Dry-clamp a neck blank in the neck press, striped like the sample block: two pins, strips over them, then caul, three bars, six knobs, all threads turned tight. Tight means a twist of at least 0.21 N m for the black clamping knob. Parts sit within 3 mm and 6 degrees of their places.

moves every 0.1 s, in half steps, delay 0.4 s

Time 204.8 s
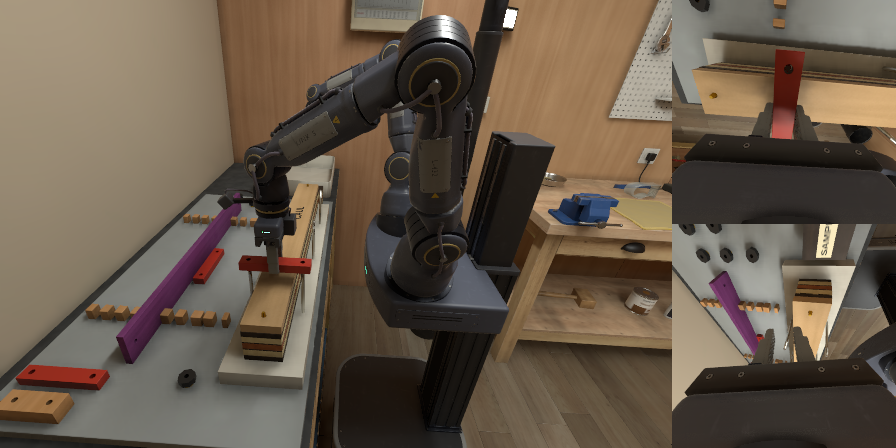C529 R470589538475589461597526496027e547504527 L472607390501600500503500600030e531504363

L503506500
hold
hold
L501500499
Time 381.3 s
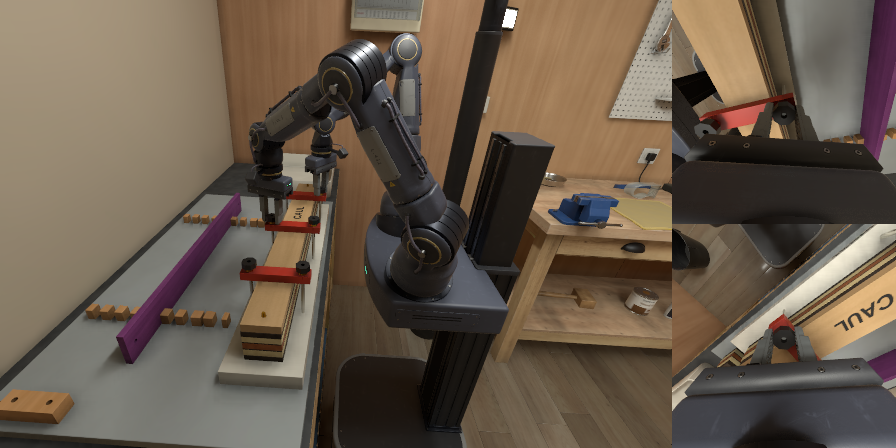C529 R491607499500600500434500425030e550501520 L460607445500600500411500546030e508510396

R503498500500618500500 L503498500500618500500
R503498500500620500500 L503496500500620500500e476522473
R503498500500620500500 L503496500500620500500
R501498499500620500500 L503496500500620500500
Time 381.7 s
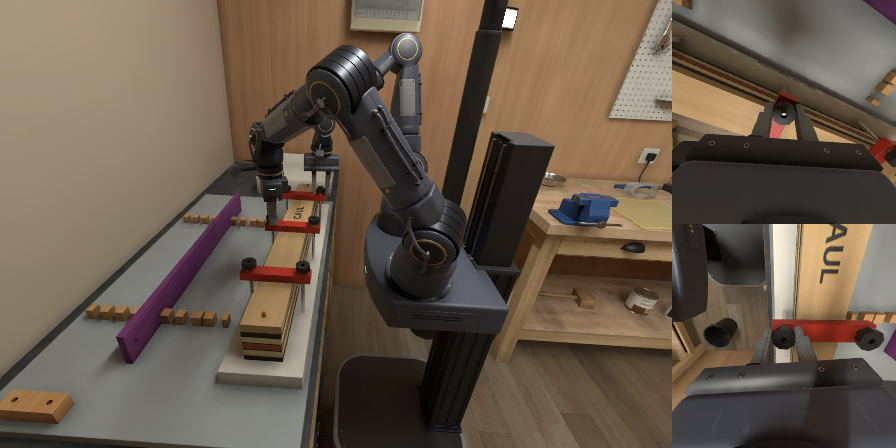C529 R491607499500600500401500515030e550500519 L460607445500600500491500600030e502514389

R501498499500620500500 L503496500500620500500
R501498499500618500500 L503496500500620500500
R501498499500618500500 L503496500500620500500e478526480
R501498499500620500500 L503496500500620500500
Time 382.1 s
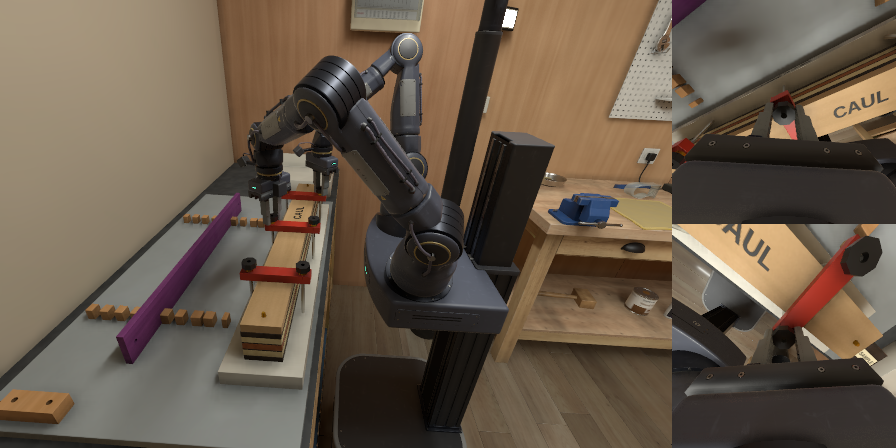C529 R491607499500600500441500581029e551500519 L460607445500600500564500577030e499517384

R501498499499624499500 L503498500500622500500
R503498500499624499500 L504498499500620500500e479528481
R503498500500626500500 L503498497500622500500
R503498500500604500500 L503498497500602500500
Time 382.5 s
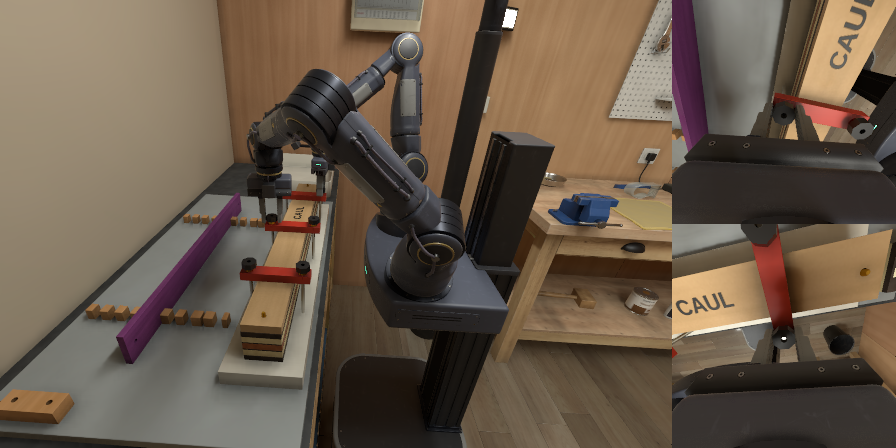C529 R491607499499600500536500593029e550500518 L460607445500600500599500487031e493523379

R503498500500556500500 L503498500500556500500
hold
hold
R501498499500532500500e497498491 L503500500500536500500
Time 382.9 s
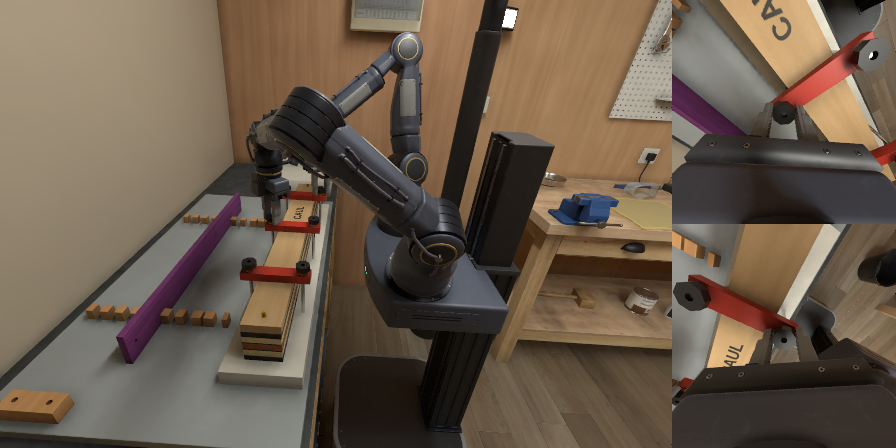C529 R491607499500600500591500542032e550500518 L460607445501600500563500423032e490527376

R501498499500560500500 L501500499500562500500
R501498499500546500500 L501500499500546500500
hold
hold
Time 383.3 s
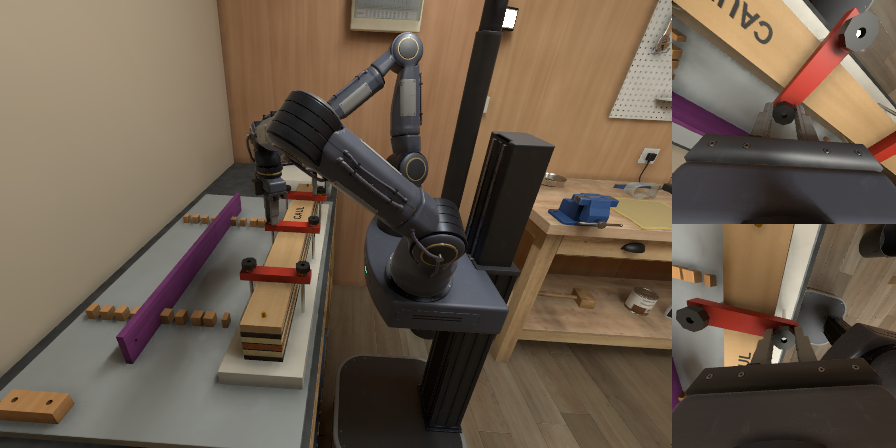C529 R491607499500600500597500526029e550500518 L460607445501600500549500413031e489529376

hold
R503498500500504500511 L501498499500500500512
hold
hold
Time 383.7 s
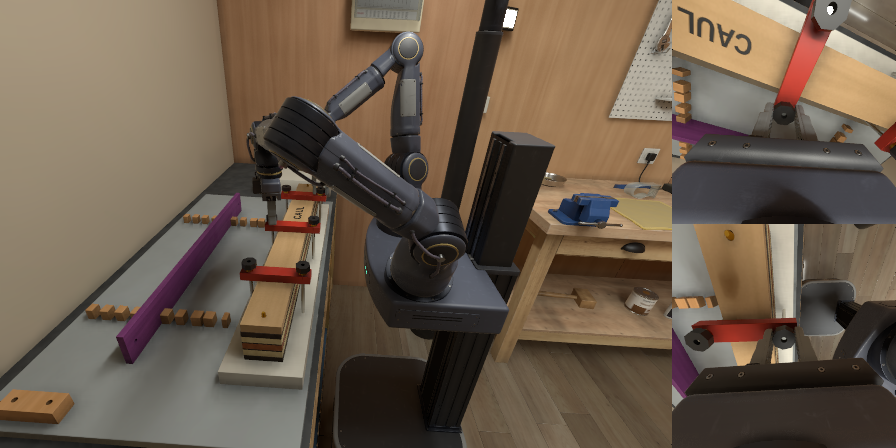C529 R491607499500600500600500502030e550500517 L460607445500600500524500403029e488531375

hold
hold
R501500499
R501490499501476501500 L503490500501472501500e503496500
R501474499501432501500 L503474500501426501500
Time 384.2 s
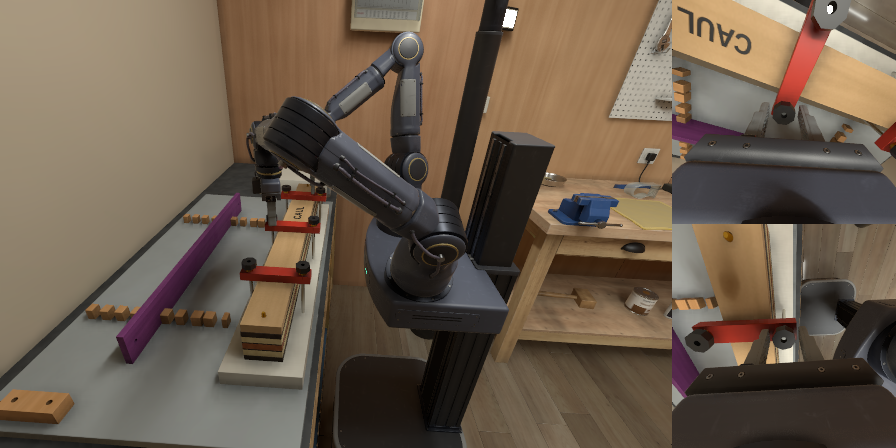C529 R491607499500600500600500501041e550500517 L460607445501600500524500403041e488531375

R500464500500402500500 L506464494500394500500
R497466500500392500500 L509466489500382500500
R486476500500390500500 L515476472500382500500
R472488499500390500500 L523488452500382500500e548460478
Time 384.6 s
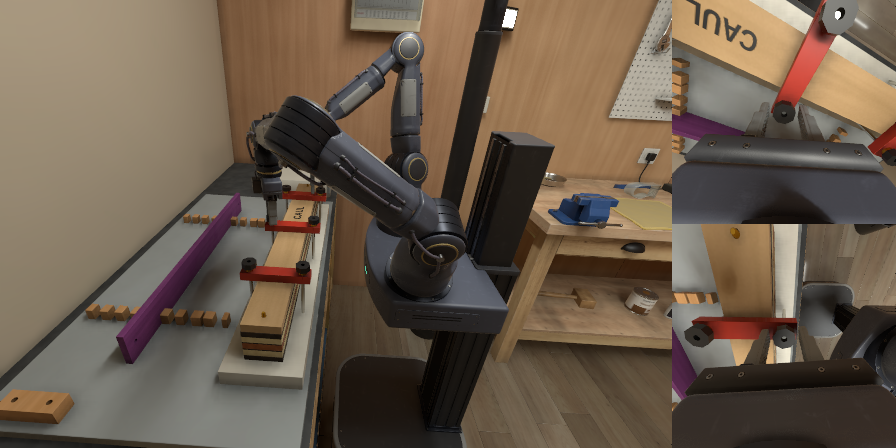C529 R491606499500600500599500514041e551500517 L460605445500600500539500408041e488530375

R460498499500392500500 L532496436500384500500e557460467
R455500499500390500500 L540500423500382500500
R450498501500392500500 L542498417500384500500
R448498500501392501500 L545498412500384500500
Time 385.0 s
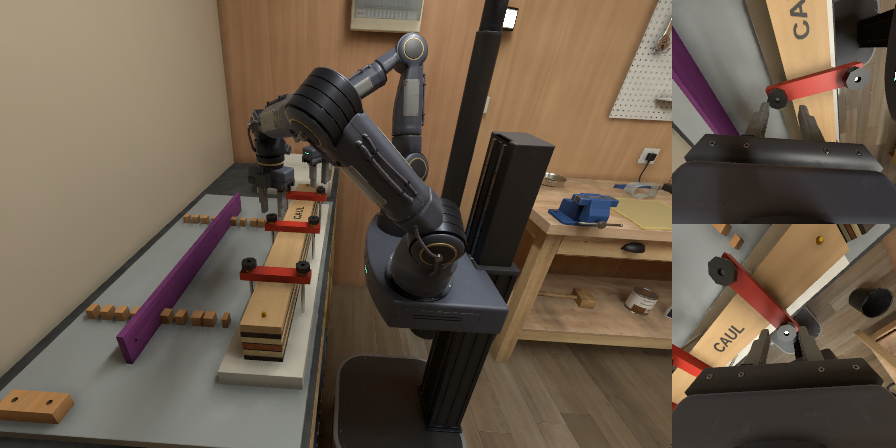C529 R488599499500600500558500582041e554500519 L462599441500600500596500471041e497521375

R446500502501390501500 L546498406500382500500
R449500502500392500500 L547498407501384499500
R453498501500392500500 L545500412501384499500
R459498501500392503500 L544500416499384499500
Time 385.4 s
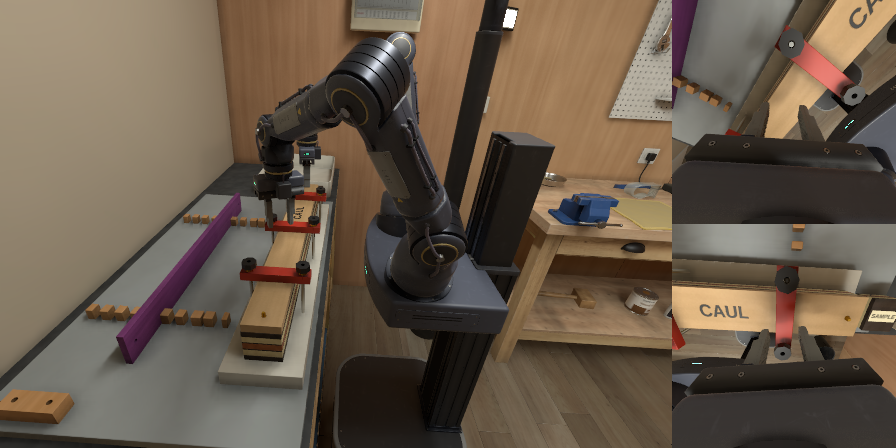C529 R477599500500600499479501598041e544500516 L470599424500600500582500557041e512511368

R467500501499392501500 L541498422499384499500
R480500502500394500500 L537498431500386500500
R490506501501392501500 L526500447500384500500
R500520500500392503500 L516498468500384500500
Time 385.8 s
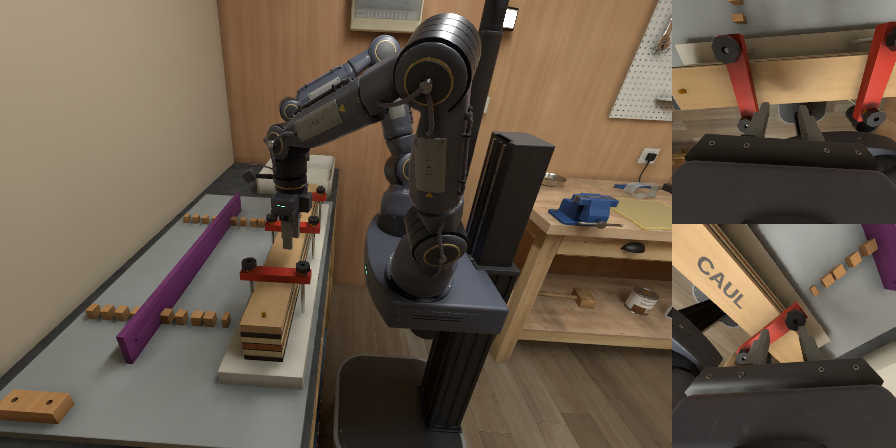C529 R466599500501600500414501550041e534503515 L479599404500600501507499600041e533504363

R501530499499392501500 L509506483499384499500
R501534501500390500500 L506520494499382499500
R501524501500416500500 L501532499500384500500
R501510499500460500500 L503532500499384501500
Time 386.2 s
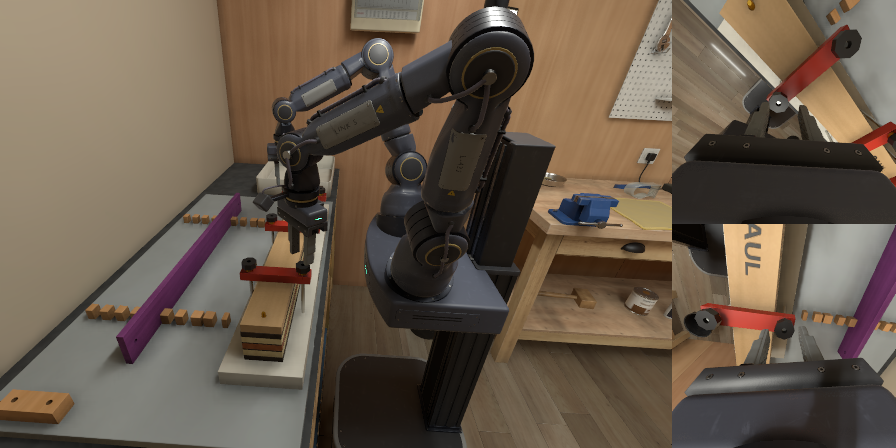C529 R462601500500600500404500472041e529505517 L486599390500600501428499569041e547501362

L503526500499406501500
R503498500 L503510500500456500500
hold
hold
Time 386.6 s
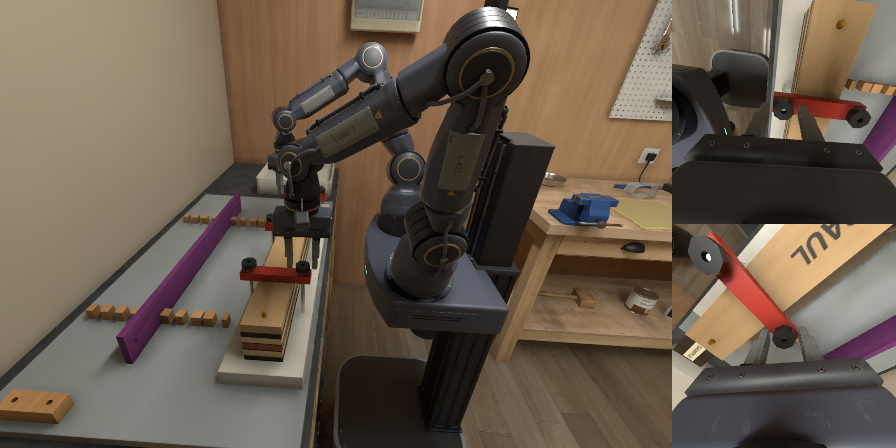C529 R462607500501600500444500417041e526507520 L486604389500600500401500487041e546501362

hold
R503498500500500500460 L501500501499500501460
hold
hold
L501498499
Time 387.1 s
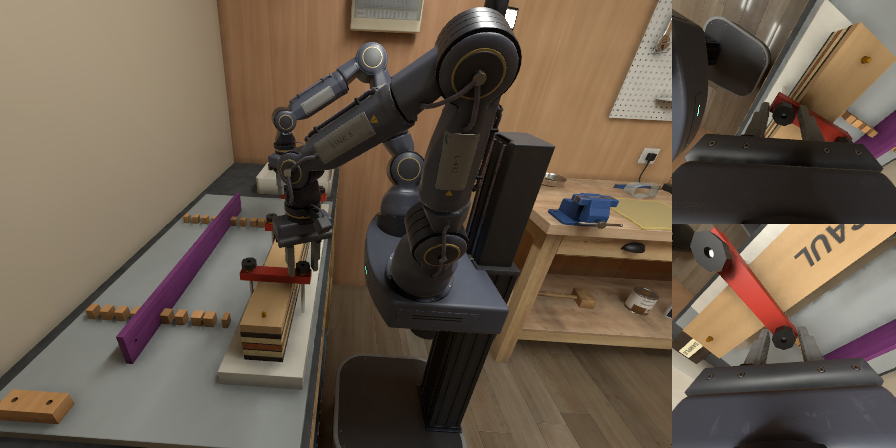C529 R462607500500600500445500417041e526507520 L487607389500600500409500458041e544502362

hold
hold
hold
hold
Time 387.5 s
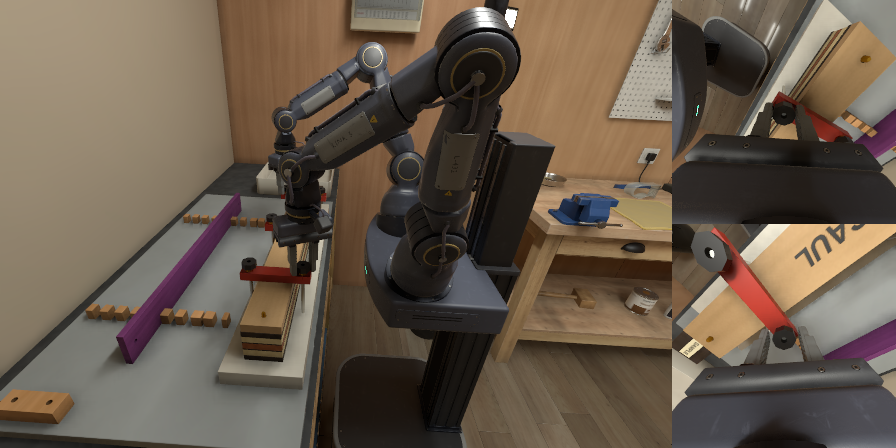C529 R462607500501600500445501417041e526507520 L487607389500600499409500458031e544502362

R503500500500526500500 L501498499500526500500
R503500500500574500500 L501498499501574499500
R503500500500608500500e500490477 L501498499501608499500
R503500500500618500500 L501498499501618499500
R503500500500622500500 L501498499500622500500
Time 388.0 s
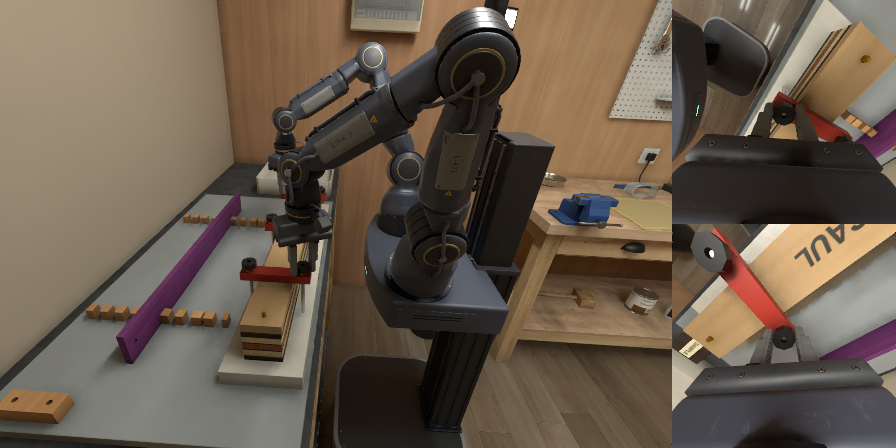C529 R462607500501600500445500417031e526507520 L487607389500600499409500458031e544502362

R503500500500618500500 L501498499500618500500
R503500500500618500500 L501498499500618500500
R503500500501620499500 L501498499500620500500
R503500500501622499500 L501498499499622499500
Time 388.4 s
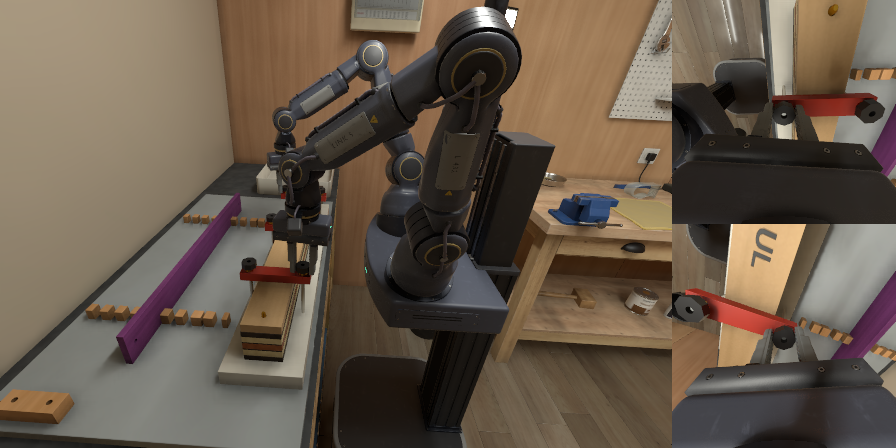C529 R462607500500600500404500472031e526506517 L487607389500600500403500526031e544501362

R503498500500620500500 L501498499499618499500
R503498500500622500500 L501498499499620499500
R503498500500620500500 L503498497500618500500
R501498499500622500500 L503498497500620500500e499504490
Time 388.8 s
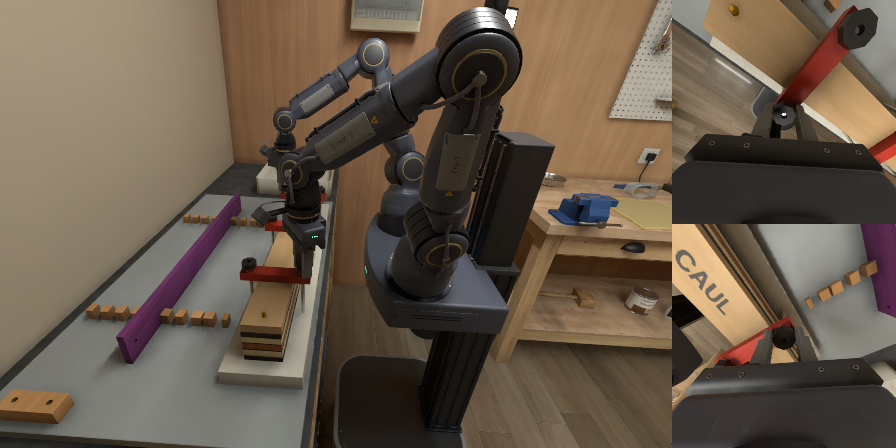C529 R462607500500600499418500558031e526505513 L486607389500600501460499592031e544502362

R500498500500618500500e495496466 L503498497500618500500
R500498500499618499500 L501498499500620500500
R500498500500622500500 L500498500500620500500
R503498500500622500500 L501498501500618500500
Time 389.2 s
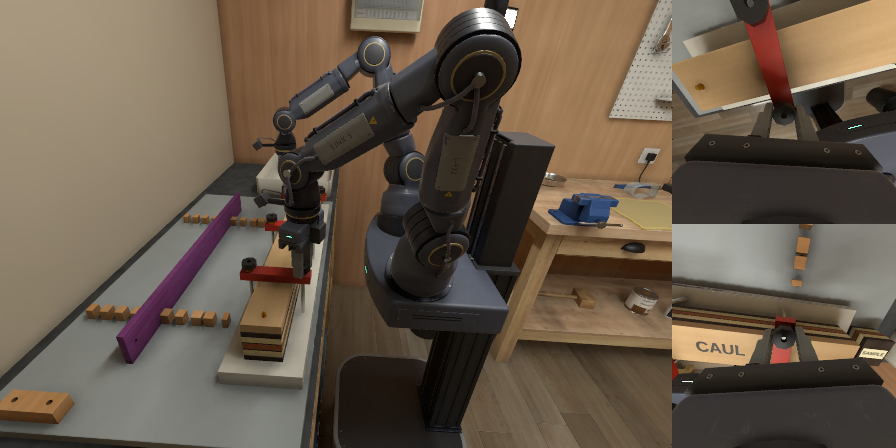C529 R462607500500600500494500600031e526503508 L487607389500600501547499588031e543502361

R503498497499624501500 L501498501500622500500
R503498500500596500500 L503498500500598500500
R503500500500546500500 L503498500500550500500
hold
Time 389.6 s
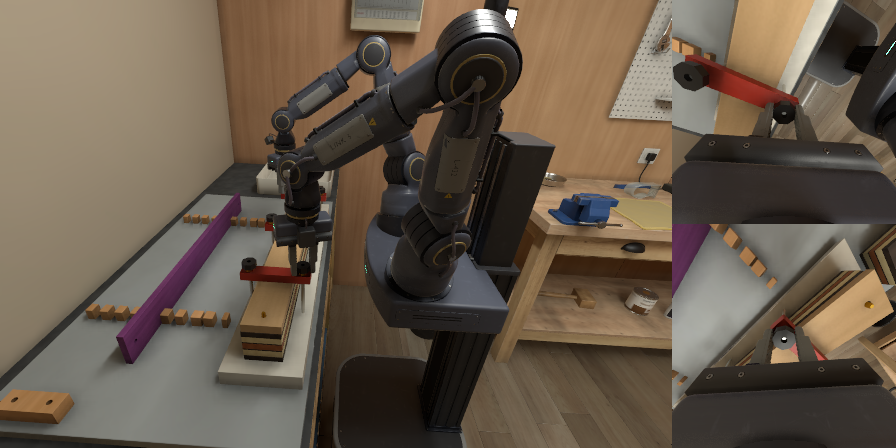C529 R462607500500600501573499568031e526502501 L487607389500600500598500520029e543503360

hold
R501500501500504500511 L504498501500504500510
hold
hold
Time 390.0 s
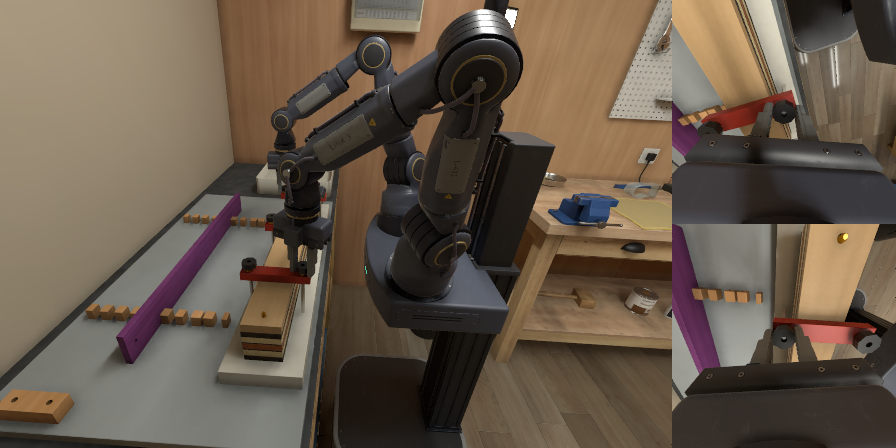C529 R462607500500600500599500511030e525502496 L486607389500600500591500458031e543503359

hold
hold
hold
R503498500
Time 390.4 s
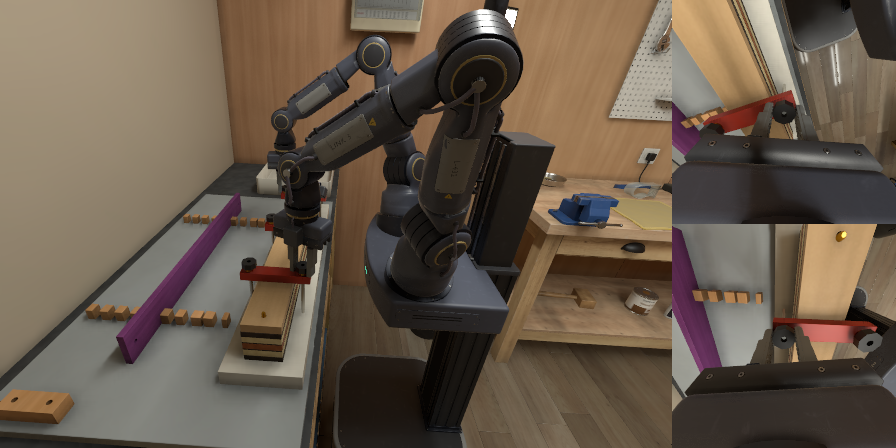C529 R462607500500600500600500510030e525502496 L486607389500600500590500456031e543503359

hold
R503496500500492500500 L501496501500492500500
R503482500500452500500 L501482501500450500500
R503466500500410500500 L500466500500406500500
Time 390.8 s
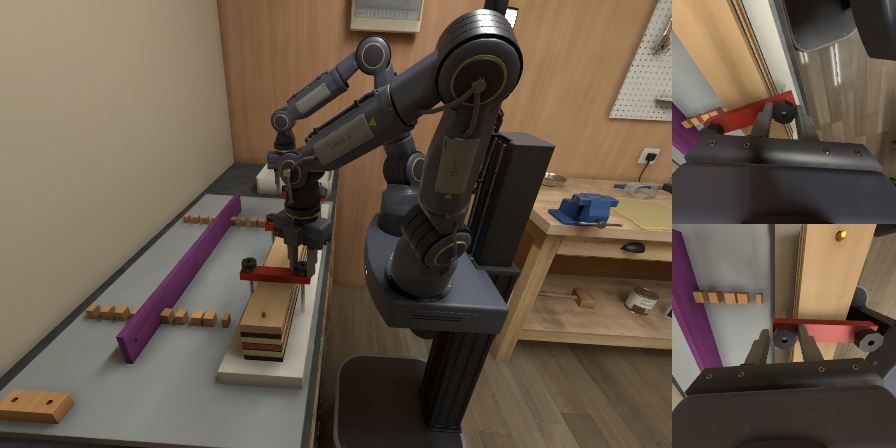C529 R462607500500600500600500509041e525502496 L487607389500600500590500456039e543503359

R506464494500392500500 L499464501500388500500
R509472483500390500500 L490472501500386500500
R519482462500388500500 L470484501500382500500
R529494444500388500500 L455494502500384500500
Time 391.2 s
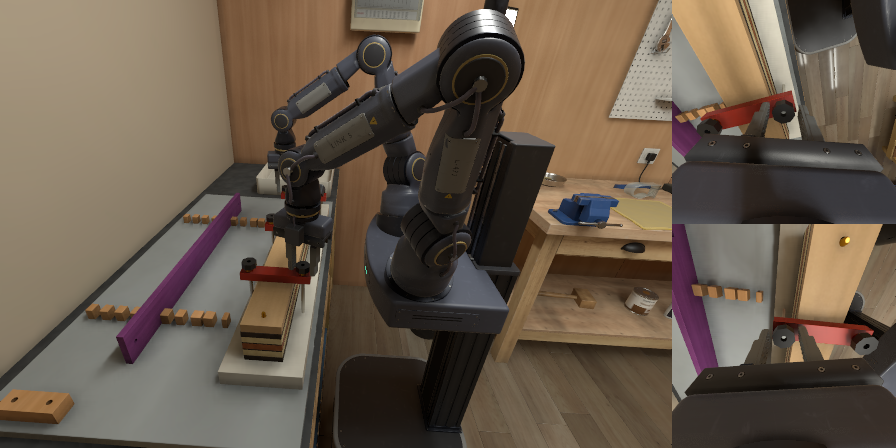C529 R462606500500600500597500524041e526502497 L486605389500600500596500470041e544502360

R535498430500388500500 L446500502500384500500
R540498423500390500500 L441500502501384501500
R545500415500388500500 L435498502501382501500
R547500410499388499500 L436498503500384500500e443518502
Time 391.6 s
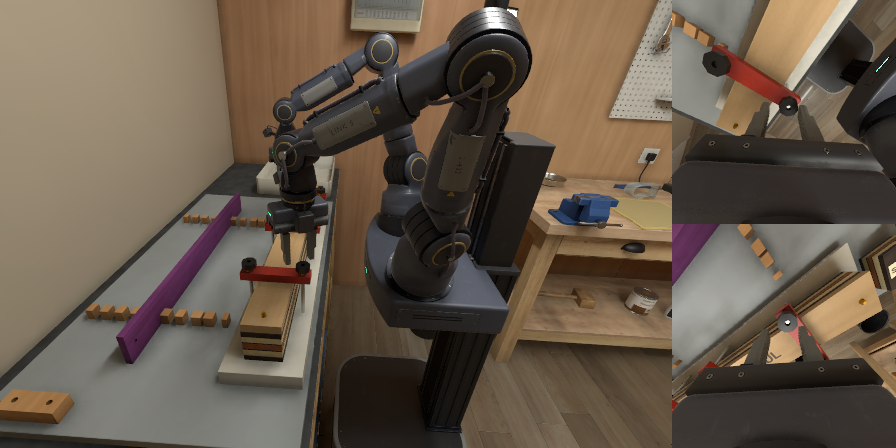C529 R464599496500600500547500588041e531501504 L483599389500600500584500554041e545502360

R545498409499390499500e502498484 L442500503499384501500e449516505
R545498409500390500500 L452500502499384501500
R545500412500388500500 L469498502500382503500
R542500420499390499500 L483500503500384503500
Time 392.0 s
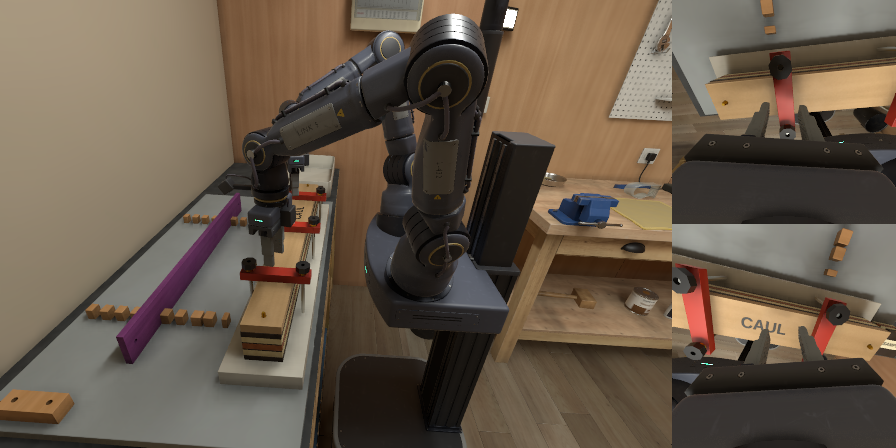C529 R473600476500600500454500589041e534500505 L468599390500600501500499600041e530506360

R539498429499388499500 L493512501500384500500
R532498438497390500500 L500526500500384500500
R522500457499388501500 L501532501500382503500
R513502476500390500500 L503530503500392503500
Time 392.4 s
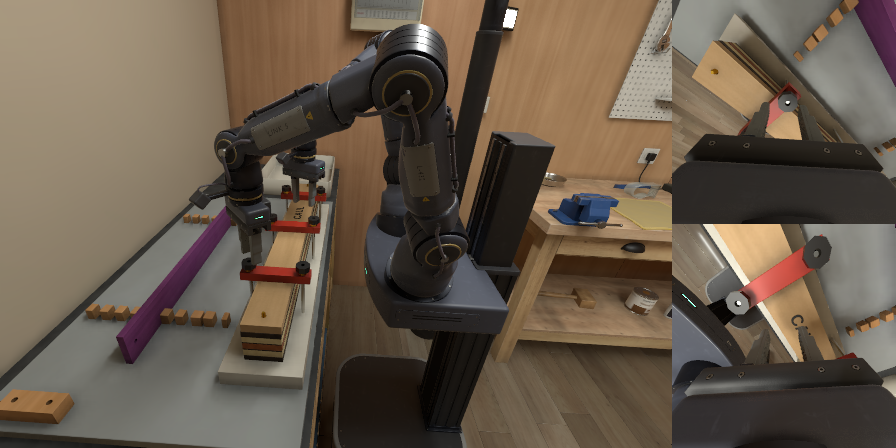C529 R483600456500600501403500524041e532500501 L458599390500600500422500563041e524507364

R507512490500386500500 L504518501500432500500
R503526500499390499500 L501504501500478500500
R503534503499390499500
R501532501500394500500
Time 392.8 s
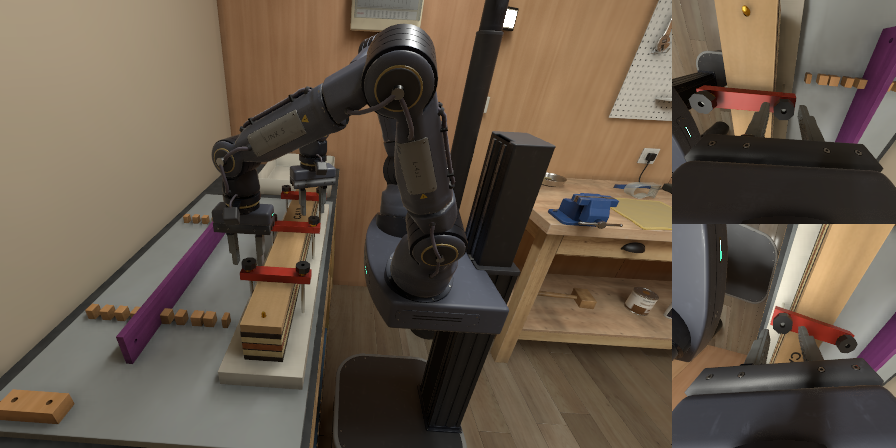C529 R488600445500600500418500443041e528502499 L458605390500600500402500481041e521506368

R503518500499434501500 L503498500
R503504500499478501500
hold
R501498501500500500500
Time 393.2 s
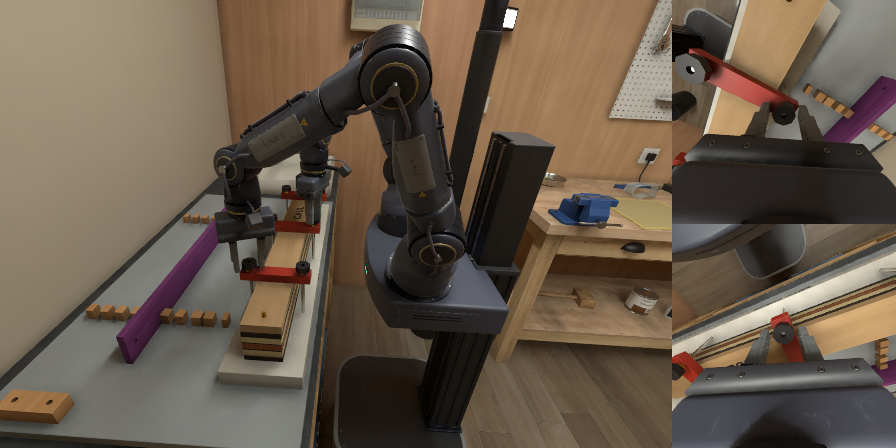C529 R489604444501600500477501403041e522504501 L457607390500600500408500462041e520506368

R501500501
R501500501500500500460 L501500501500500500460
hold
L503498500
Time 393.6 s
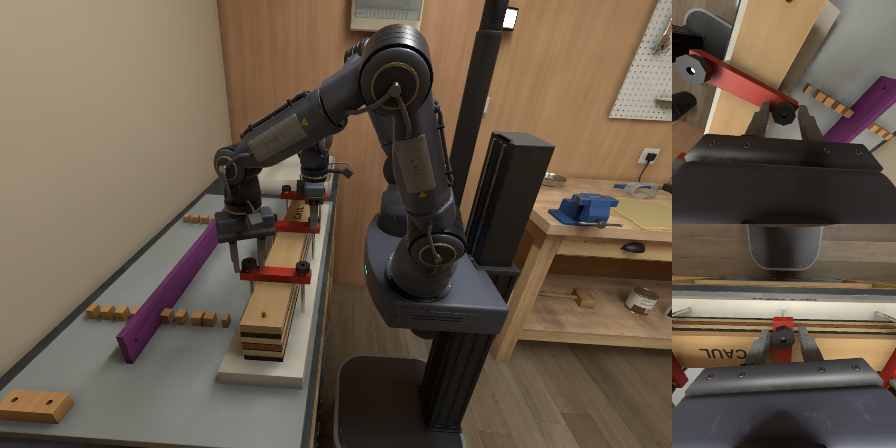C529 R489607444500600500507500400041e520505502 L458607390500600500408500462041e521506368

R503498500
hold
hold
R503498500500508500500 L501498501500508500500
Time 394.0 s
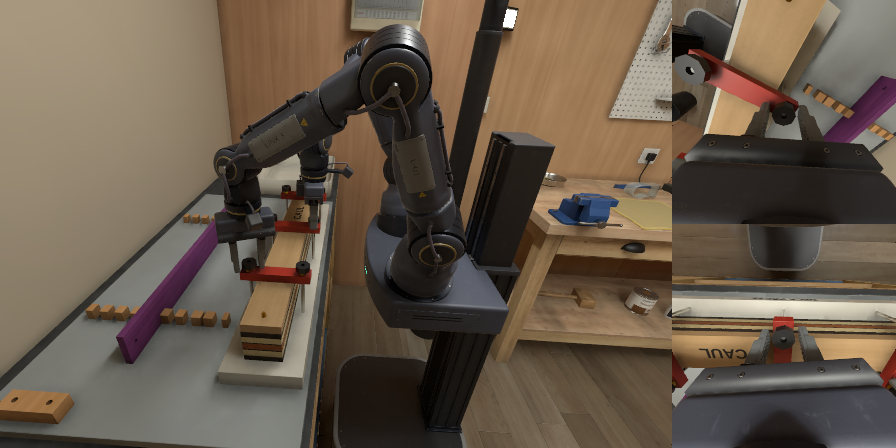C529 R489607444500600500507500400041e520505502 L457607390500600500408500462041e520506368

R503498500500550500500e512492486 L501498501500550500500
R503498500500596500500 L501498501500596500500
R503498500500618500500 L501498501500618500500e496512476
R503498500500618500500 L501498501500618500500
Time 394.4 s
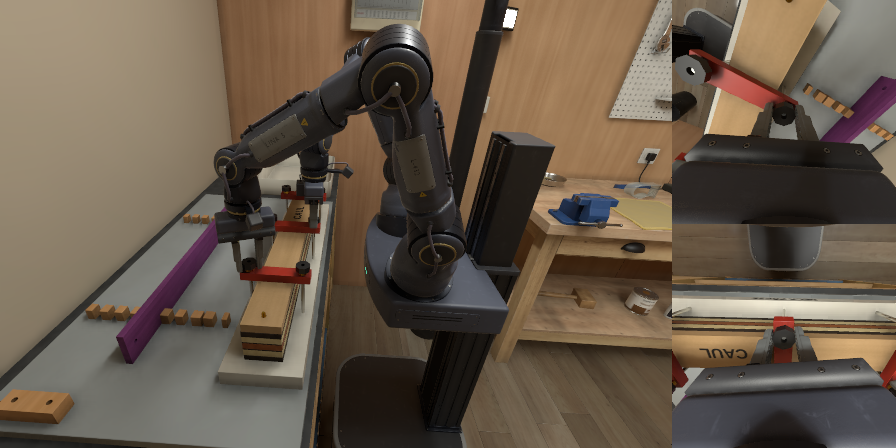C529 R489607444500600500507500400030e520505502 L458607390500600500408500462031e521506368

R501498499500620500500 L503498500500620500500
R501498499500618500500 L503498500500618500500
R501498499500618500500 L504498501500618500500
R501498499500618500500 L504498501500618500500
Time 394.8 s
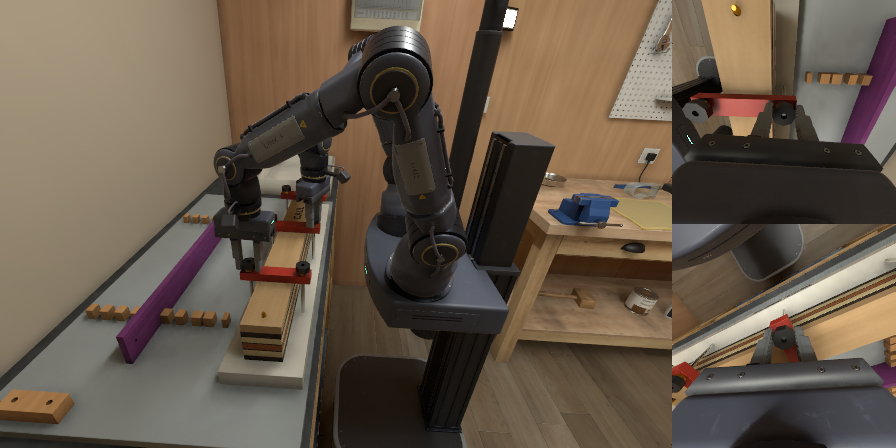C529 R489607444500600500450500413030e523503498 L457607390500600500402500520031e520508365

R501498499500620500500 L504498501499620499500
R501498499500620500500e520492469 L503498500499622499500e491514476
R501498499500618500500 L501498499500618500500
R501498499500622500500 L500498500500620500500
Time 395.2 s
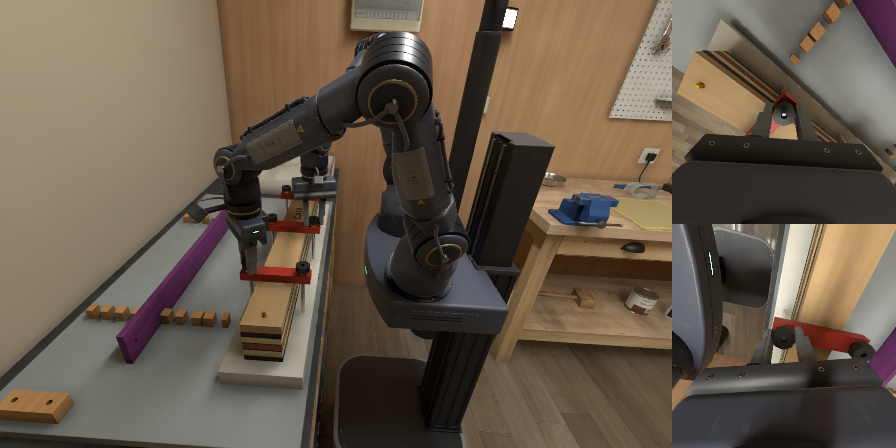C529 R489607444500600500400500495030e528501493 L457607390499600500464499593031e520510360

R501498499500620500500 L500498500500618500500
R501498499500620500500 L501498501500618500500
R501498499500620500500 L503498500500620500500
R503498500500622500500 L503498500500624500500e492520474
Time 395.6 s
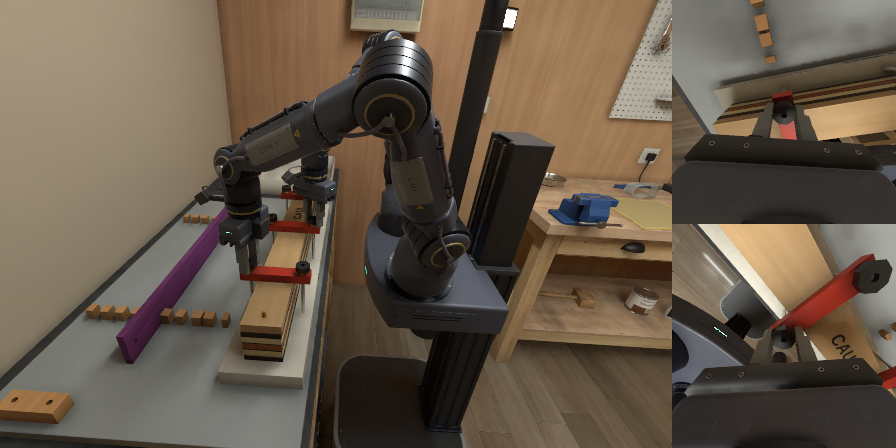C529 R489607444500600500426500567030e532500489 L458607390500600500541500591029e519512357

R501498499500622500500 L503498500499626499500
R501498499500616500500e526500461 L503498500499616499500
R501498499499574501500 L501498501500572500500
L503498500500528500500
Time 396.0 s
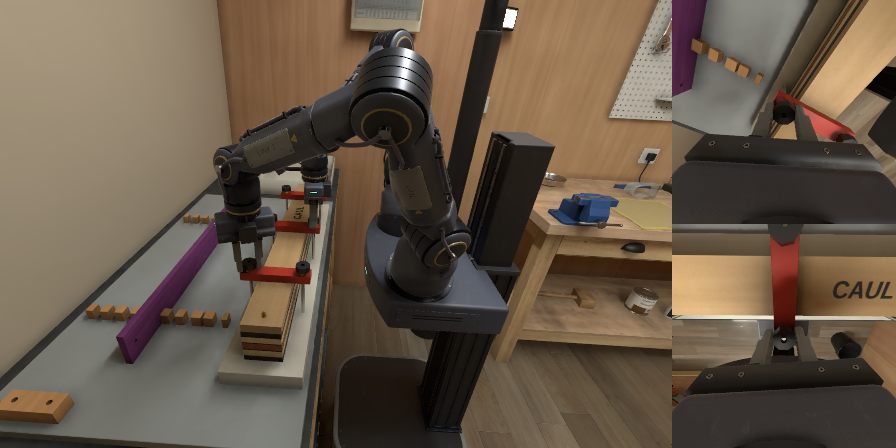C529 R489607444500600500506500600029e536499483 L458607390500600500596500528031e518514353

L503498503500508500500
R501498499500502500500
R501498499500508500500
R501498499500534500500
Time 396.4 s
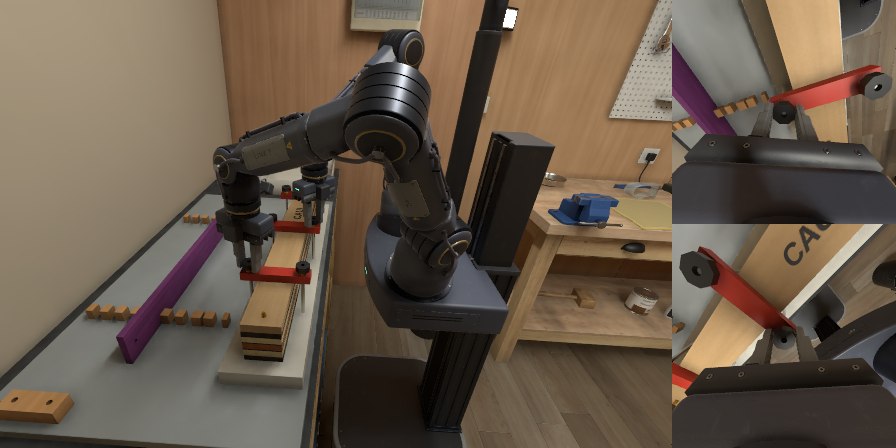C529 R489607444500600500572500570032e541499476 L457607390500600500589500454030e516518349

R500498500500558500500
R500498500499544501500
hold
hold
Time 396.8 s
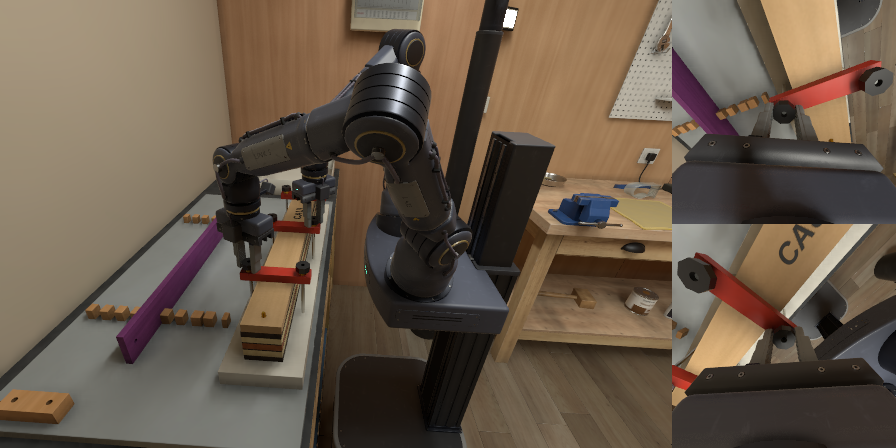C529 R489607444500600500575500566031e541499476 L457607390500600500588500453030e517518349

R500498500500504500512 L504498501500504500511
hold
hold
hold
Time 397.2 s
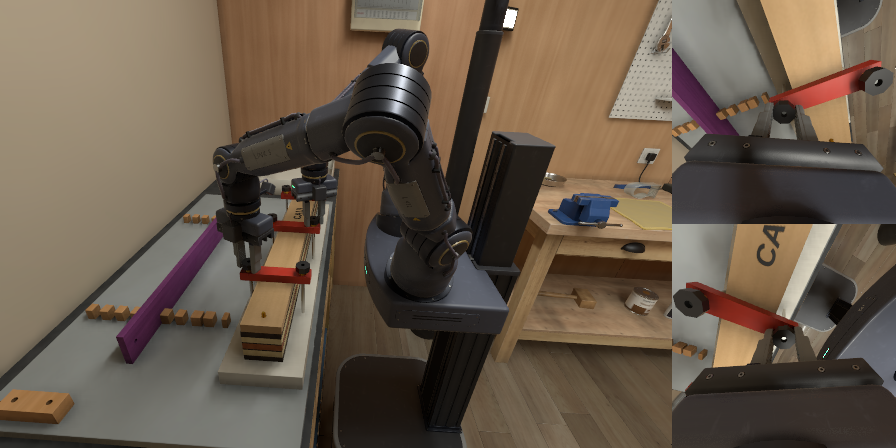C529 R489607444500600500590500544029e543499474 L457607390500600500588500452030e517518349

hold
R503500503 L501500501
R503496503500500500519 L501496501500500500519
R503476503 L501476501
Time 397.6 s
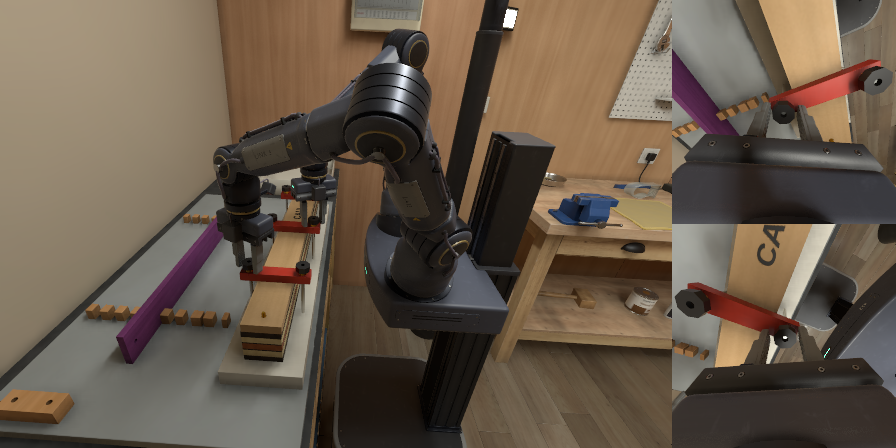C529 R489607444500600500590500543041e543499473 L458607390500600500587500451041e517518349

R503452506 L506454503
R509436527 L524436502
R516432554 L544430499
R521446580 L566438500
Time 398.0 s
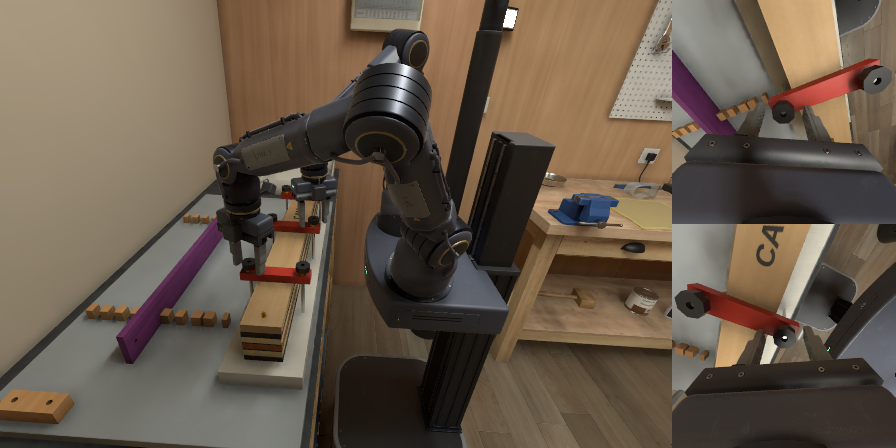C529 R489605444500600500590500543060e543499474 L458605390500600500587500451060e517517349

R522464592 L581454500
R524470599 L589462500
R524472602 L593464499
R524474599 L592466497
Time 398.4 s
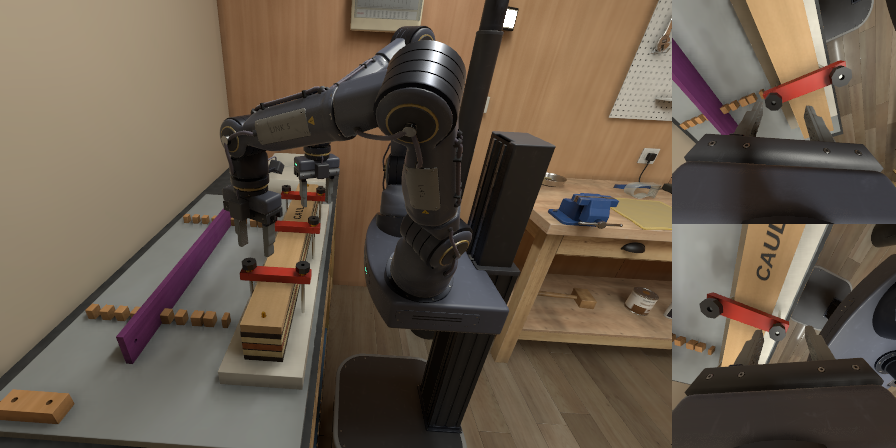C529 R491593452500600500590500543060e549496485 L464593390500600500587500451060e526512351

R524474599 L588466499
R524472599 L574472498
R524474597e528562621 L557478498e570496558
R518478580e525558592 L530488499e535500533
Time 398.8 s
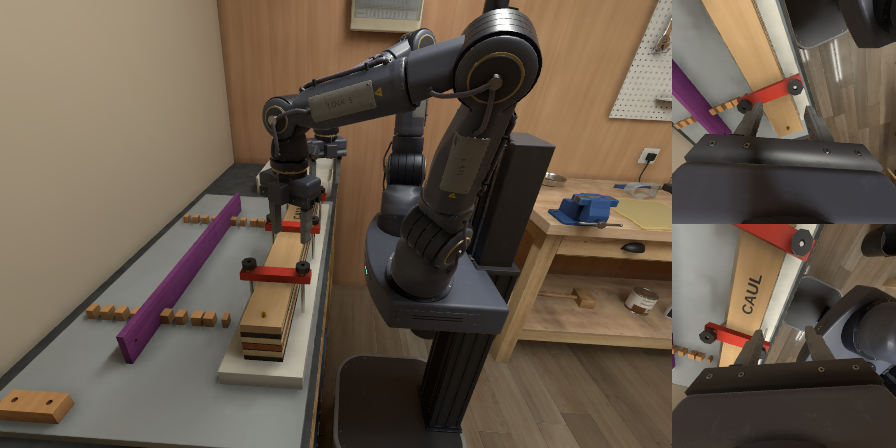C529 R496586475500600499590500543060e558499515 L485584389499600500587500451060e556500364

R512484558e520542558
R507490530
L500500497
hold
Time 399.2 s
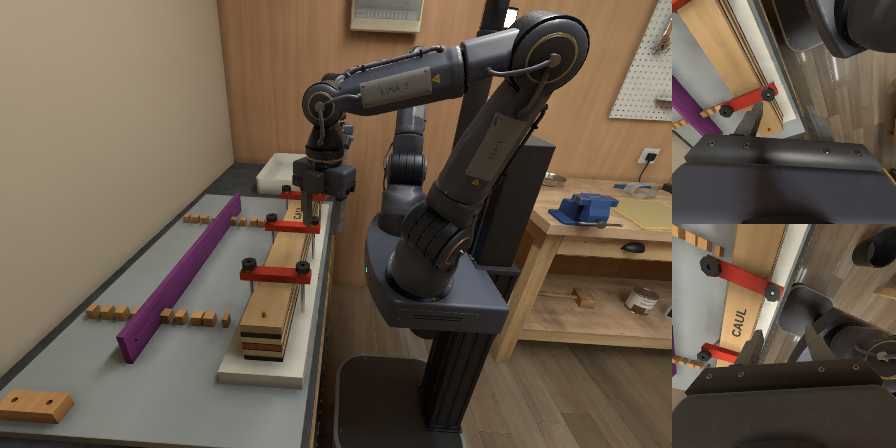C529 R500581494500600499590500543060e563508536 L497579389499600500587500451060e570499375

hold
hold
hold
hold
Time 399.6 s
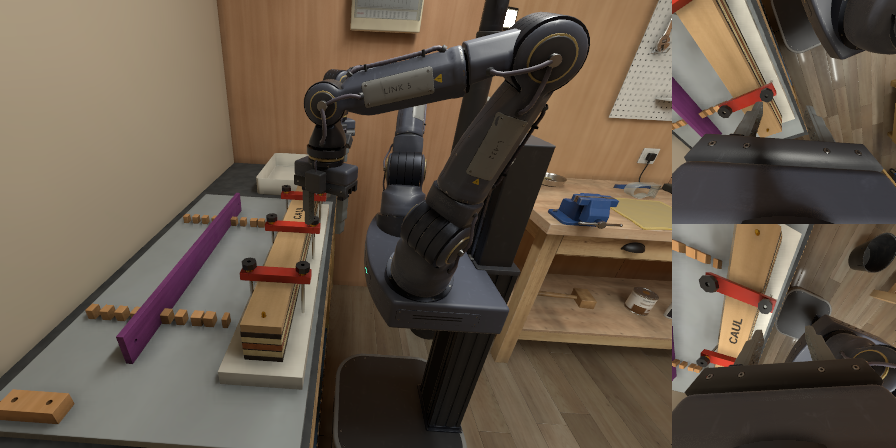C529 R502579499500600500590500543060e565514544 L497579389500600500587500451060e571499377

hold
hold
hold
hold
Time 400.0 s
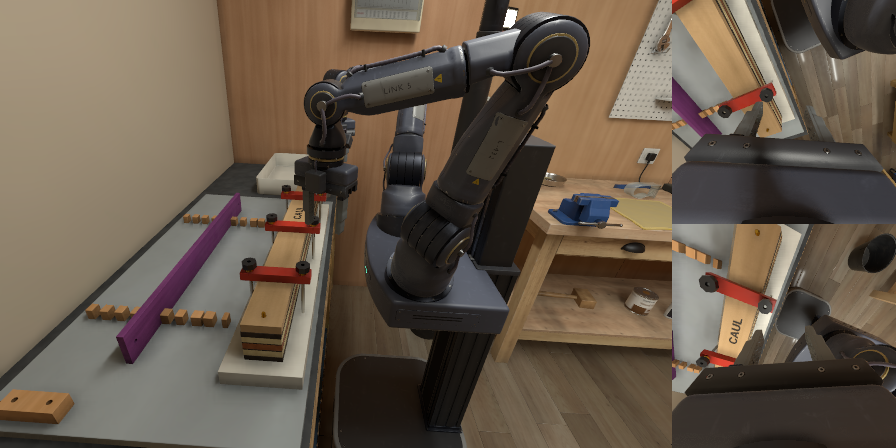C529 R502579499500600500590500543060e565514544 L497579389500600500587500451060e571499377

hold
hold
hold
hold
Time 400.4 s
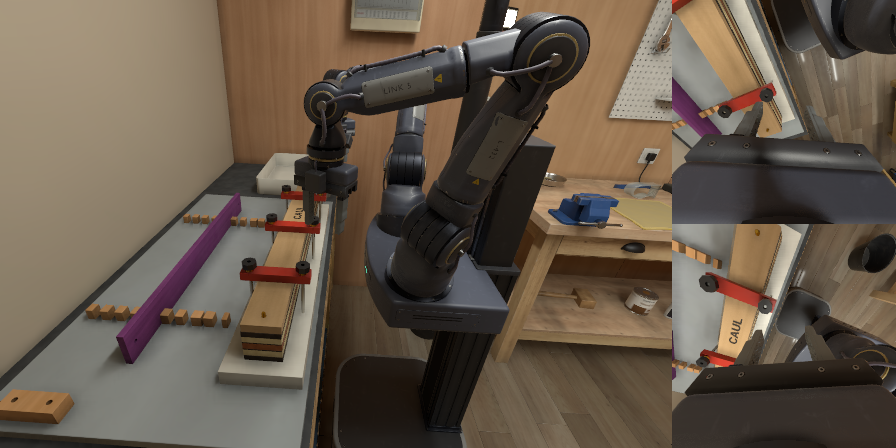C529 R502579499500600500590500543060e565514544 L497579389500600500587500451060e571499377

done
